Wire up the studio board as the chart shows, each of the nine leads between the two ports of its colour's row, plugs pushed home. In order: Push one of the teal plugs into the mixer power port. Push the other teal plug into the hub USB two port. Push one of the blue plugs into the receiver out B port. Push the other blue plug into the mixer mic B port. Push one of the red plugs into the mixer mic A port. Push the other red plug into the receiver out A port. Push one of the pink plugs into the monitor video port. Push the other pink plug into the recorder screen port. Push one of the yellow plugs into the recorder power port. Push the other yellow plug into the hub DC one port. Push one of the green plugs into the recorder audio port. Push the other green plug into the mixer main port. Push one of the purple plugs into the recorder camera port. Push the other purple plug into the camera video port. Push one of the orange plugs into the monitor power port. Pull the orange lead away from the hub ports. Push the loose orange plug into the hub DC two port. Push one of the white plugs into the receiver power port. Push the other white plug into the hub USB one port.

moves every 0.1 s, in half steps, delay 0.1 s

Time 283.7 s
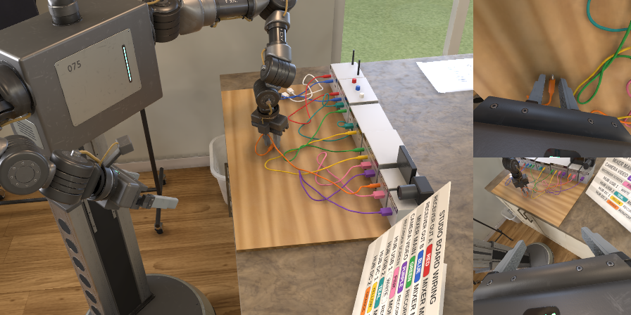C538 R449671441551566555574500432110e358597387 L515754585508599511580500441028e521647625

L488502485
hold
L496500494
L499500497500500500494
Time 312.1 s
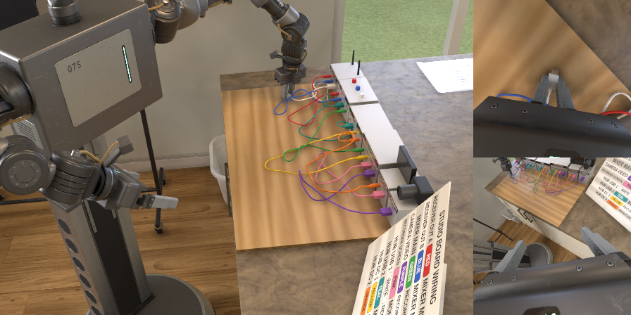C538 R450671442551566555574500432110e358597387 L533755662490599511584502553018e499638650

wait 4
L492490499
L484478498
L469460498
L455442497500504500500
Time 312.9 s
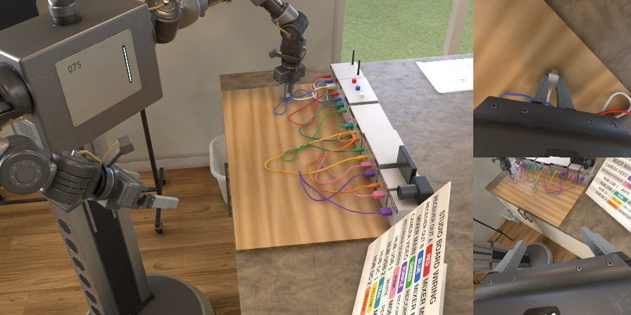C538 R450671442551566555574500432110e358597387 L531752662490599511585502553017e495635653

L444428495500516500500
L440424496502532501500e423450538
L449434495504556499500e427452532
L465450490504576499500e444460521
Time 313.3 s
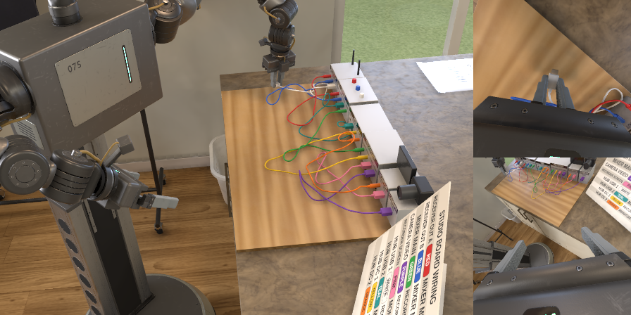C538 R449671442551566555574500432110e358597387 L520737661493599514592501539017e480625661

L488470479504590499500
L513488462505596498500
L535496442504598495500
L545500427505600493500e512504496
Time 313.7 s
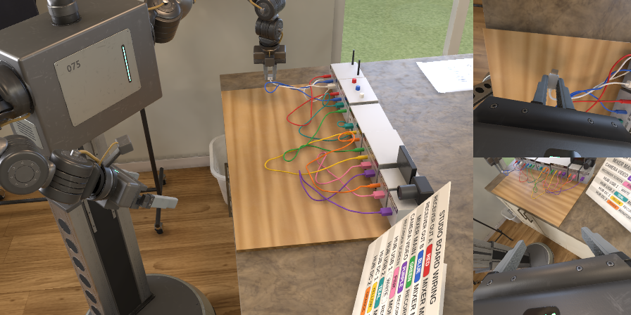C538 R449671442551566555574500432110e358597387 L519732655505598518597499476017e477620662

L549500420503600492500e514510496
L553500415501600492500e517512495
L553498415498596493500e520510492
L554500413498592493500e525512490
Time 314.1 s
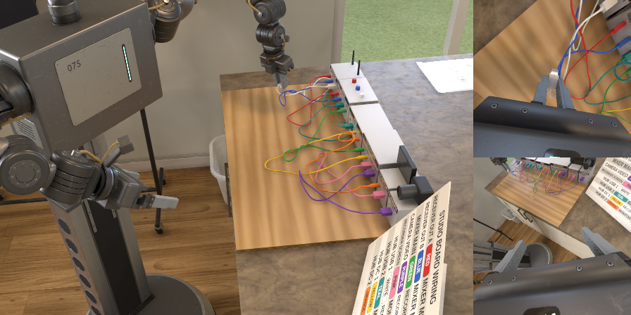C538 R449671442551566555574500432110e358597387 L529732639521597510557496418017e480622660

L553498415498578495500e533518486
L553498415498558495500e540526482
L548500424499534497500e546530478
L541500432498516499500e544530477
